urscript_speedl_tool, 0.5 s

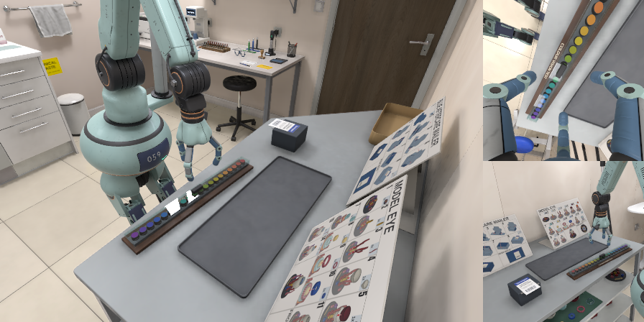R -119 463 624, -1 100 0, 77 1 -64, 94, tips 0 -55 147, 48 27 146, -48 28 146. Base. Camera 604, 1 58 81, 100 -2 0

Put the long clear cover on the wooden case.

halt
